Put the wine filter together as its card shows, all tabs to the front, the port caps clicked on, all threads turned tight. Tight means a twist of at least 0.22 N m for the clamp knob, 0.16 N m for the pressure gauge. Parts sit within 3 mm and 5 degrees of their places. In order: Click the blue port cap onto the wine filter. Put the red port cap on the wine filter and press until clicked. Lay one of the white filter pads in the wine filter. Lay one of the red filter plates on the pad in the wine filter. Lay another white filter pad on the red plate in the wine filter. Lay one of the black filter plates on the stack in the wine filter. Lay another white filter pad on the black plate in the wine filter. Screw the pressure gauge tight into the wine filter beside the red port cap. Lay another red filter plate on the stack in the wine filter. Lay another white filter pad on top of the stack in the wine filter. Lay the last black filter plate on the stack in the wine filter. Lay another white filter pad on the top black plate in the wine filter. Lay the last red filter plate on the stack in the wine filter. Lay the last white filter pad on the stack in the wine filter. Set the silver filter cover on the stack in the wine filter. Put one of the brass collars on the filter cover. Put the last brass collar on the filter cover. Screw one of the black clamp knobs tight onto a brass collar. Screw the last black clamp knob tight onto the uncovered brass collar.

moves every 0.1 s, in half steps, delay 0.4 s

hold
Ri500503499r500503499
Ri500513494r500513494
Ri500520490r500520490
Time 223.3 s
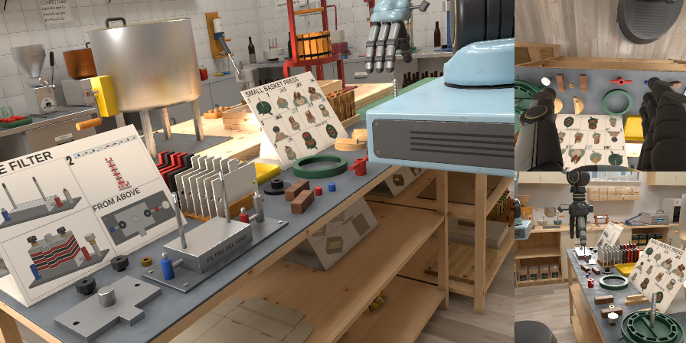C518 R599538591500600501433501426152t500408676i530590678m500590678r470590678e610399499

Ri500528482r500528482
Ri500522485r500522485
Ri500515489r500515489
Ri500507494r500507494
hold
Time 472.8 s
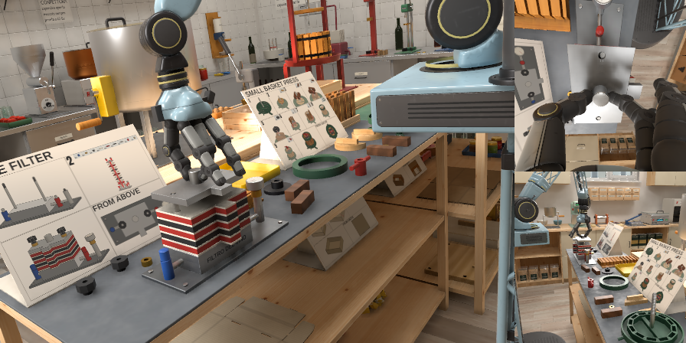C518 R459568484505600497575494435023t500476675i530599675m500522677r470603673e526411514

R500496500
hold
hold
hold
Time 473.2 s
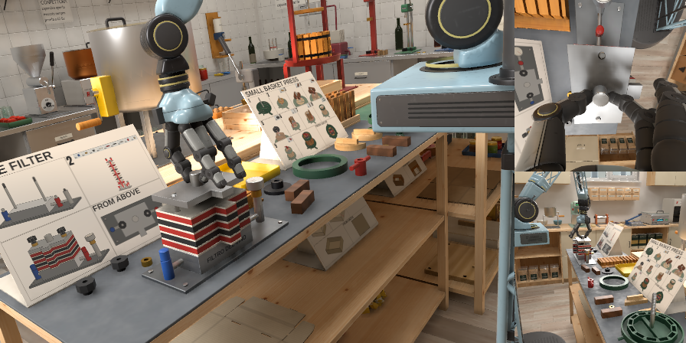C518 R459569484505600497575494435023t500476675i530599675m500522677r470603673e525412514

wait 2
R500496502
hold
R498498500
hold
R500498498
hold
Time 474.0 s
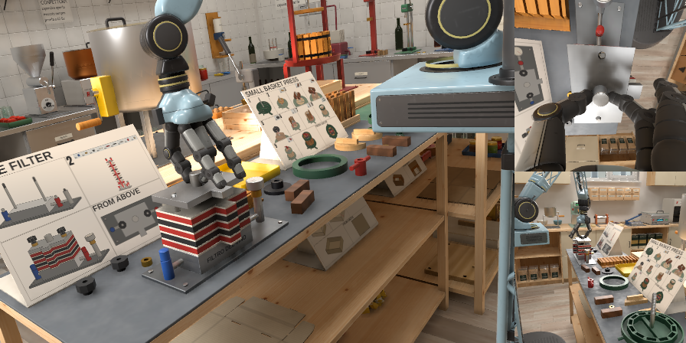C518 R459569484505600497575494435023t500476675i530599675m500522677r470603673e525412514

R503496496
R504496499
R504498501
R502498502
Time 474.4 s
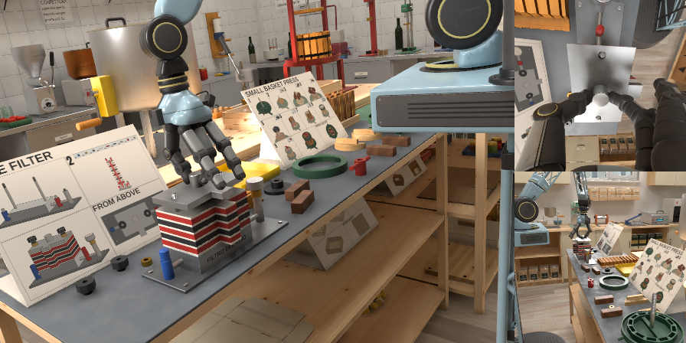C518 R459570483505600497575494435023t500476675i530599675m500522677r470603673e524412514

hold
R500496502
hold
R500494500
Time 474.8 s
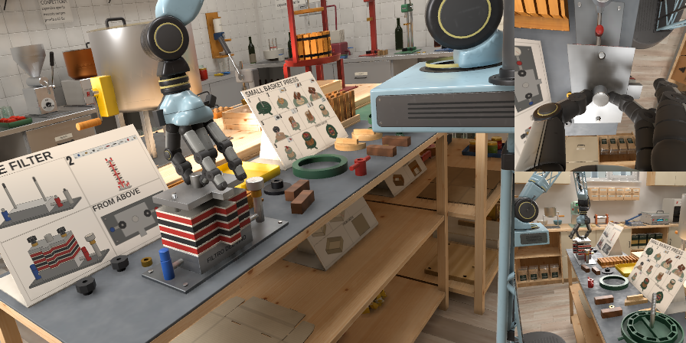C518 R459570483505600497575494435023t500476675i530599675m500522677r470603673e524412514

hold
hold
R500496500
hold
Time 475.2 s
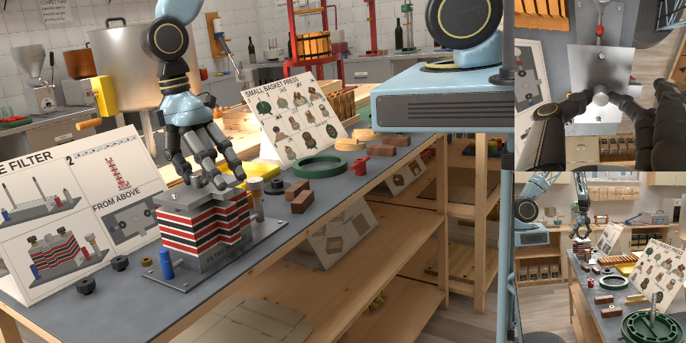C518 R459570484505600497575494435023t500476675i530599675m500522677r470603673e524412514

hold
hold
R500496500
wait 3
R500498498
R500502500
R500506500
R500508500
R502508498
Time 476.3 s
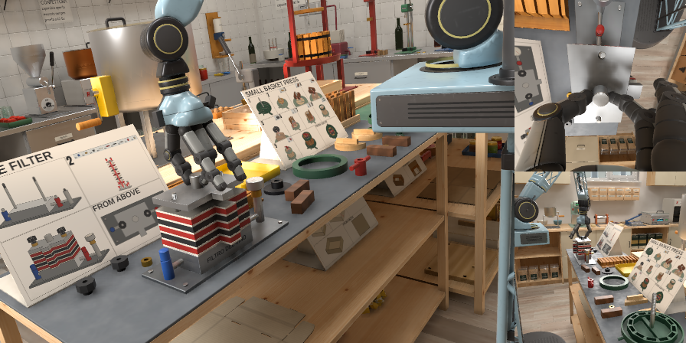C518 R459571484505600497575494435023t500476675i530599675m500522677r470603673e524413514

R500510498
R500508500
R500506500
R500494500
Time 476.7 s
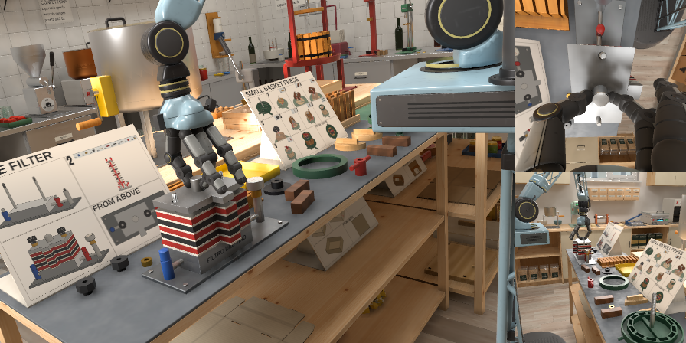C518 R459573484505600497575494435023t500476675i530599675m500522677r470603673e523414514

hold
hold
hold
hold
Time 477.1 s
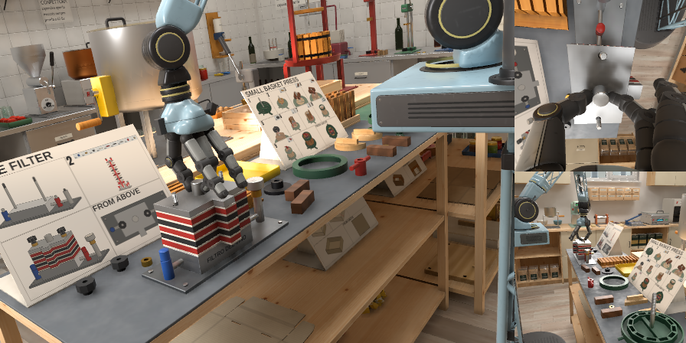C518 R459574484505600497575494435023t500476675i530599675m500522677r470603673e522415514

hold
R500498500t500515495i500501499m500472489r500504498
Rt500500503i500507496m500488498r500508494
Rt500471509i500513492m500517506r500515489
Rt500448506i500520486m500550506r500512491
Rt500441499i500519486m500564500r500513490
R502508502t500453495i500514489m500547496r500510492
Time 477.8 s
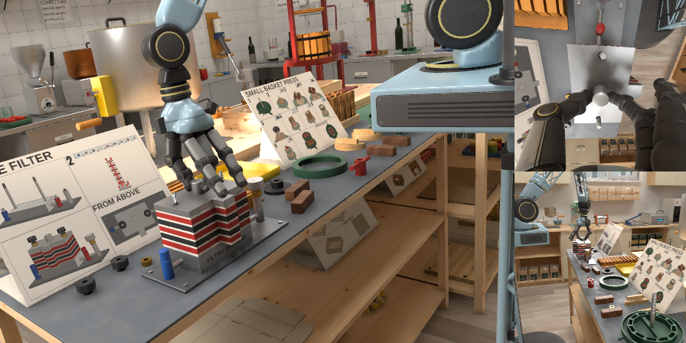C518 R459574484505600497575494435023t500476675i530599675m500522677r470604673e522414514

Rt500474494m500528493
Rt500485495m500512496
Rt500490496
R500492500t500497497m500499499
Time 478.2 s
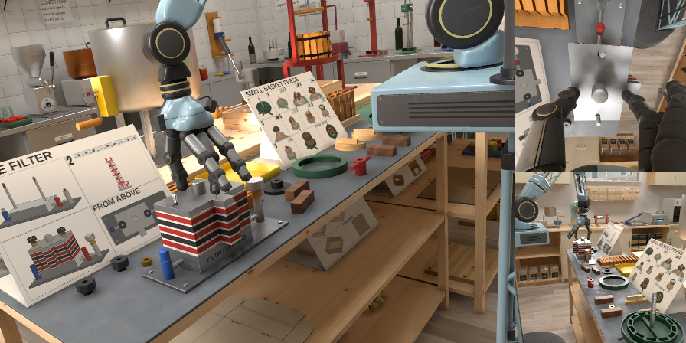C518 R459573483504600497575495435102t500438684i530617663m500563685r470618663e523414514

R500472500t500503498m500494499
R510456510500510500500t500508499m500491500
R531456532500532498500t500510500m500490500
R552468557502556498500t500510500m500490500
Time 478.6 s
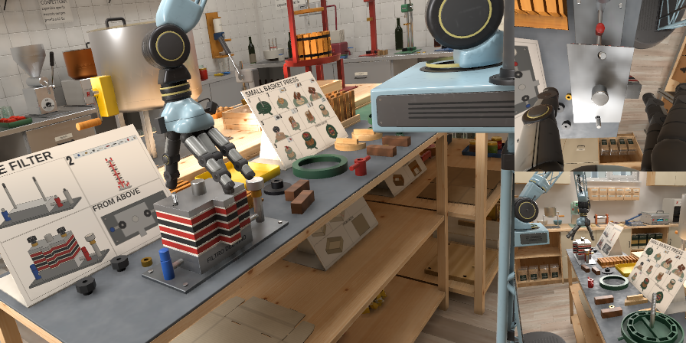C518 R459574483505600497575494435152t500410677i530624657m500590679r470625657e522414514

R567482574505578497500t500509500m500489500
R578494582505592497500t500507499m500489499
R578498584505596497500t500506500m500489500
R575498586505596497500t500506500m500489500
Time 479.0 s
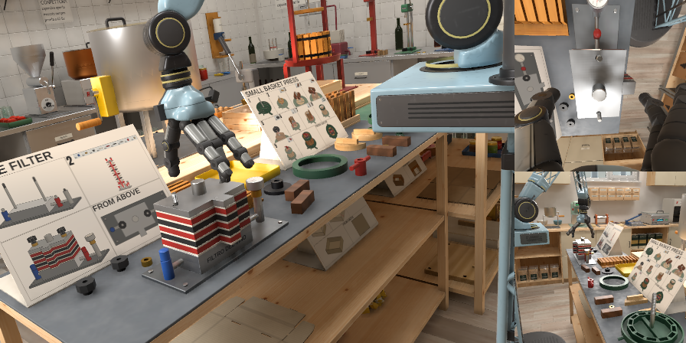C518 R461567486505600496569494428140t500417676i530624657m500580678r470625657e528410514

R576498582505596495500t500507500m500489500
R578500582505596495500t500508500m500489500
R578498584507596495500t500509500m500488500
R579498586507596495500t500509499m500488498e534482490
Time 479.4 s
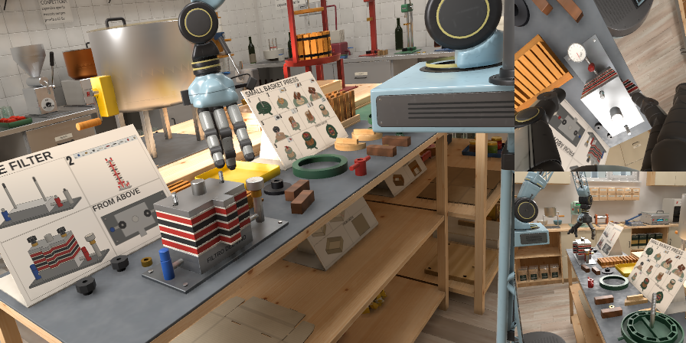C518 R476565502504600496515496401117t500426676i530624657m500567678r470625657e540401513

R583498589505596495500t500509500m500488493e534484494
R583498589505596497500t500509500m500489488e533486500
R582496591505596497500t500509500m500489485
R583496589507596495500t500510500m500496493
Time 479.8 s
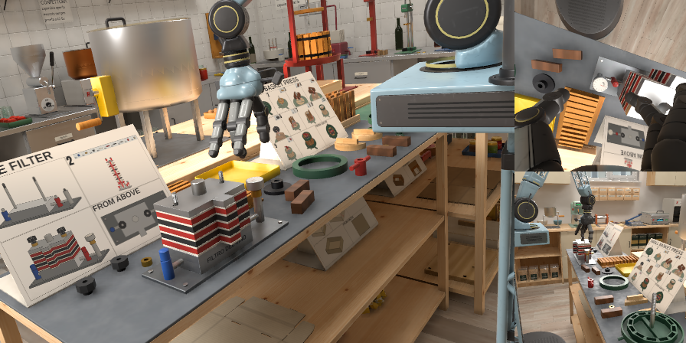C518 R492565519504600496448499415097t500434676i530624657m500554678r470625657e549396512

R581498589505594495500t500509498m500497494
R579500586505594497500t500510493m500499497
R581500589505596497500t500511488
R581498589505596495500t500511484
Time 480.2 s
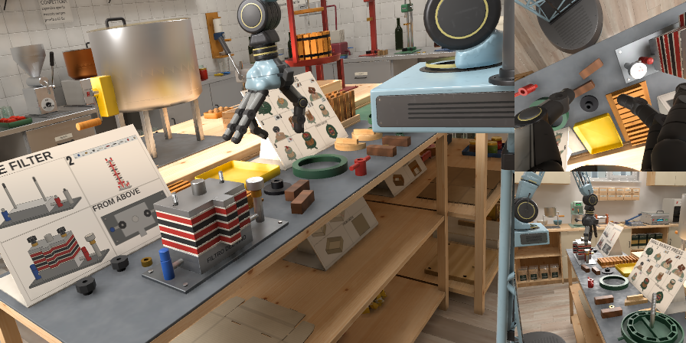C518 R507564535503600496408502460074t500442676i530624657m500539669r470625657e556393513

R579498588505596495500t500509494i500499501m500495498r500499501
R579502588507596495500t500498501i500501500m500500499r500499500
R581502589507596497500t500498500m500501500
R579504588505594497500t500501496m500501500
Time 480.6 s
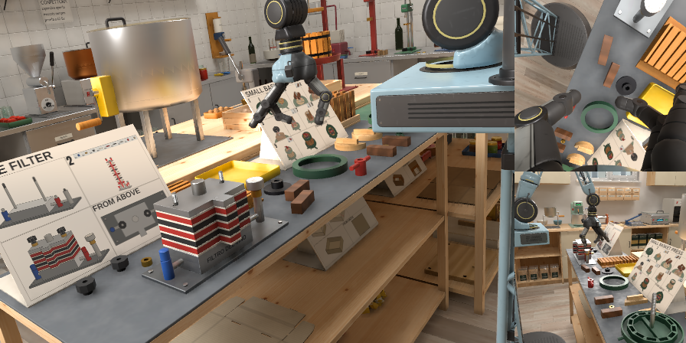C518 R526564555503600496407504536055t500456670i530624657m500534661r470625657e560393516

R579504588505594497500t500504499i500497502m500493498r500501499e477518534
R579506588505596497500t500500499i500500499m500501500r500505495e473522538
R579504588505596497500t500500498i500502498m500502501r500503497
R581506589503596496500
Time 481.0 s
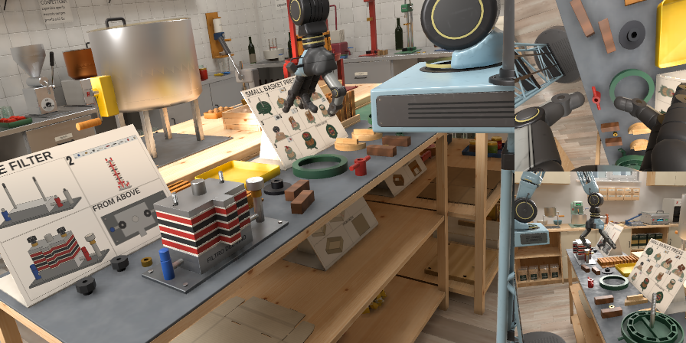C518 R541564571503600497445504583047t500462664i530625657m500533659r470623659e561394522

R581506591505594497500i500505496r500503497
R577510588505594497500t500500499i500505496r500507494
R577514586505596497500i500503497
R579524586503596496500
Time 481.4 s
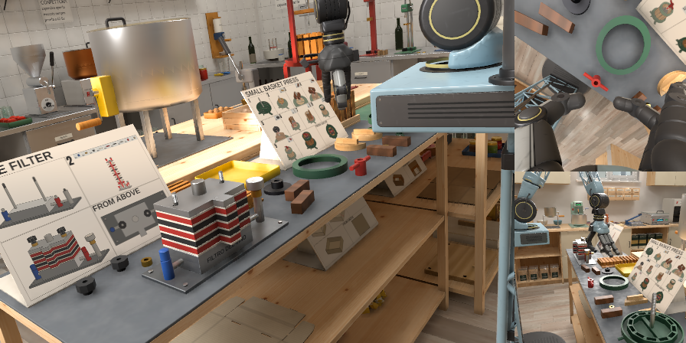C518 R557564589502600498511502599045t500463661i530620661m500531659r470619662e557398530

R579542586503594496500
R576562584505590497500i500503497
R571582579505584497500
R564592571504578499500
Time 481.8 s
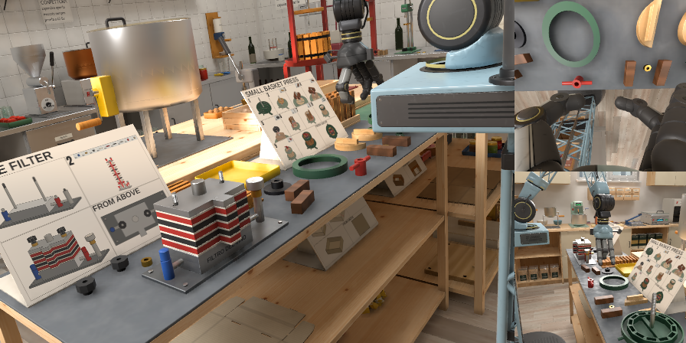C518 R576566609502600498577500564047t500463658i530624658m500534660r470621660e552405543

R559598564504572499500e495604601
R551596554504560499500e500598587
R536588537504542499500e505582568
R520572522504524499500
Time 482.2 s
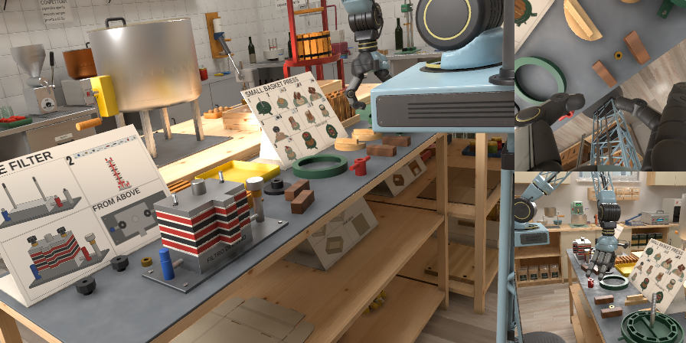C518 R592578626503600498600497504047t500463658i530622660m500534660r470625657e546422564

R508552510502510500500
R500532502
R498514498502500500500
hold
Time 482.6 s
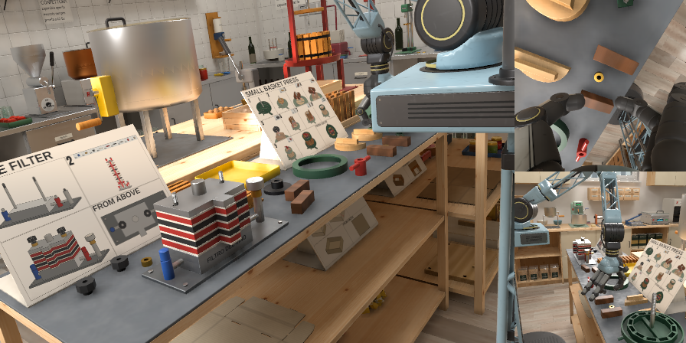C518 R603598637502600498592497461047t500463658i530622660m500534660r470625657e546443582

R500498500
hold
hold
hold
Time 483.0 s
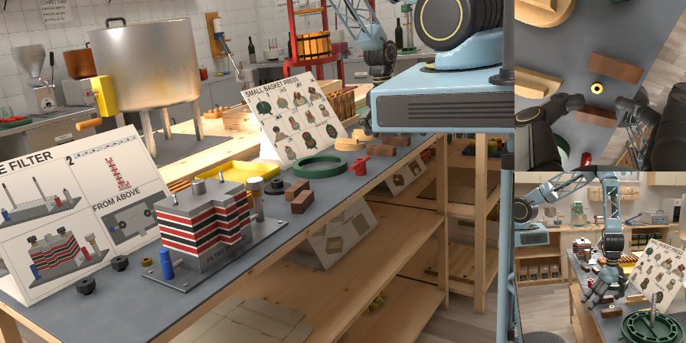C518 R604605638502600498590497457047t500463658i530622660m500534660r470625657e547448587

R498514502500496500500i500503497m500499500
R495532503500492500500t500504500m500495500
R495544505500492500500t500507500m500492500
R497546506500494500500t500510500m500490500
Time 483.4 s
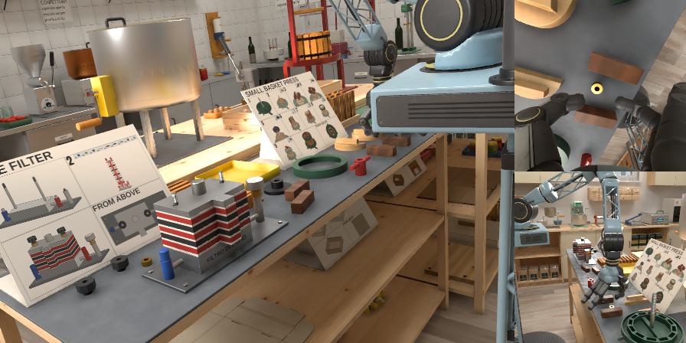C518 R604605638502600499590497456047t500463658i530622660m500534660r470625657e548448587

R500538502t500510500m500489500
R500528500t500511500m500488500
Rt500509500m500489500
Rt500508500m500495500
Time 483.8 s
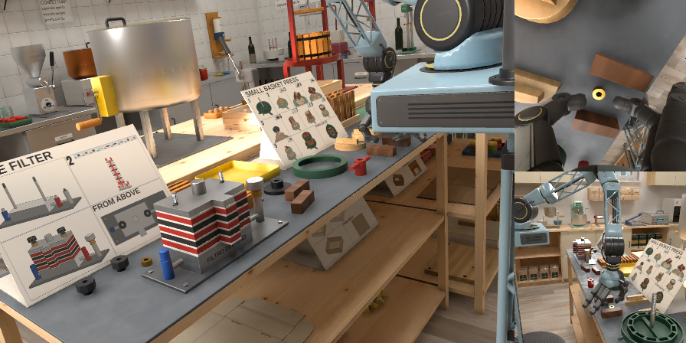C518 R603612639502600499592497461038t500467658i530621660m500529660r470625657e548451589

Rt500496499i500503497m500498498
Rt500497498i500501499m500495496r500497502
Rt500499496i500496503m500491494r500493506
R500502500t500502497i500493505m500492496r500490508
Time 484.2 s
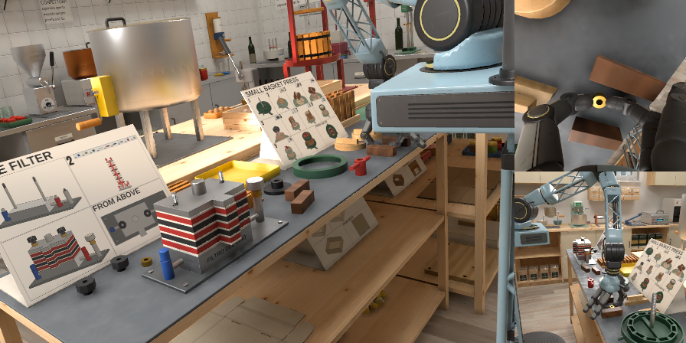C518 R603616639502600499592498461018t500477659i530621660m500518661r470625657e549455592

Rt500506498i500493506m500492498r500492506
Ri500496503r500494504
R498500500500498500500i500496503r500498502
Rm500492497
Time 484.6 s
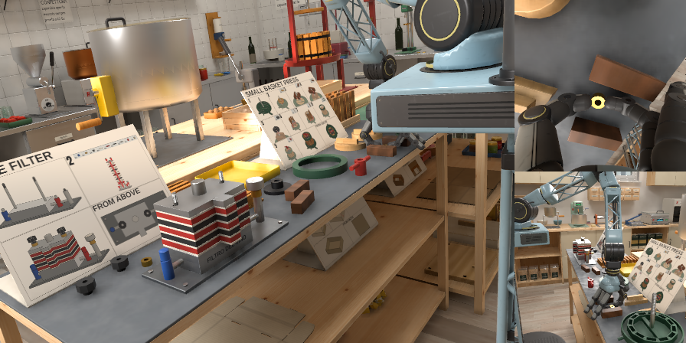C518 R603617639502600499592498461019t500474657i530619662m500516659r470619662e550455592

Ri500495503m500491496r500502499
hold
Ri500495503r500498501
Ri500493505r500499501
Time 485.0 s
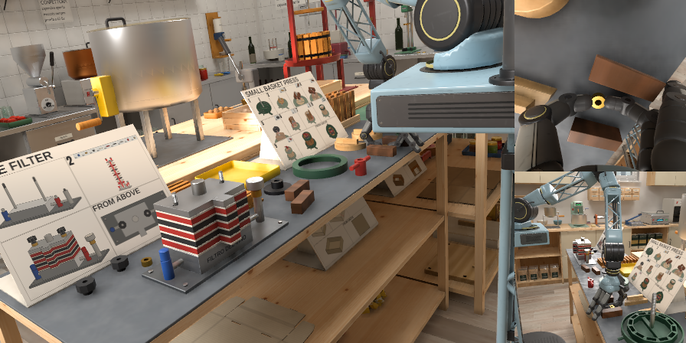C518 R603617639503600499592497462017t500476657i530613667m500516660r470607671e549455592

R500496500
R500478500
R496456499i500496503
R486430489502494500500e483450462
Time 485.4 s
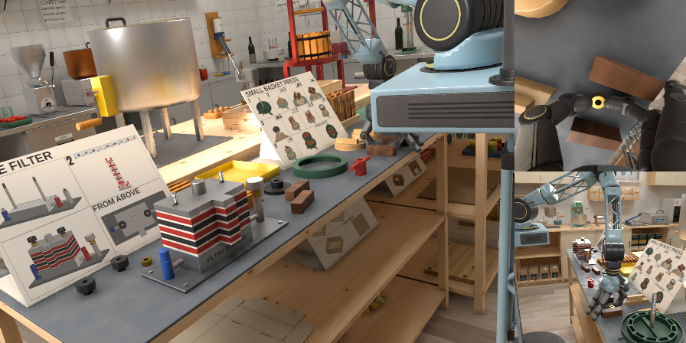C518 R603617639503600499592497462017t500476657i530612667m500516660r470606672e549455592

R470418474500488500500
R438430450500474500500
R412454428500464500500
R398468416498456500500
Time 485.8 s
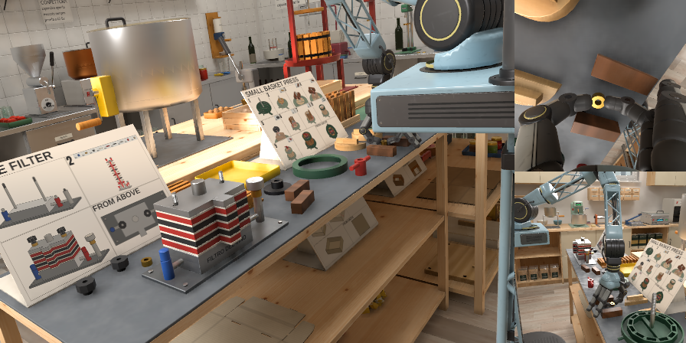C518 R602611639503600499592497462017t500475657i530607671m500516660r470606672e549452590

R392470412498454502500
R392472412498454502500e467444414
R394472413498456502500
R394472413498456500500
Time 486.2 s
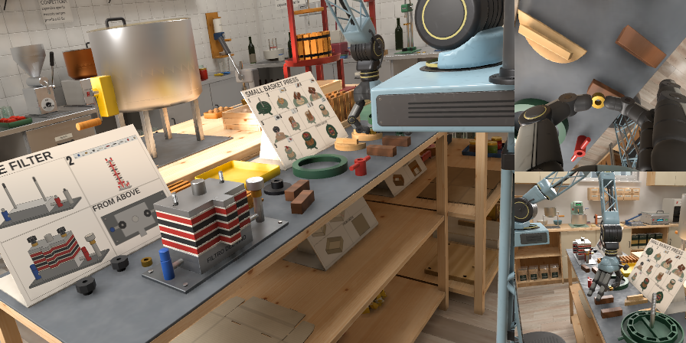C518 R591599630503600500597498477017t500475657i530607671m500516660r470606672e543437577

R397472411500456500500
R399472408500456502500
R402472406498456502500
R402472404498456502500
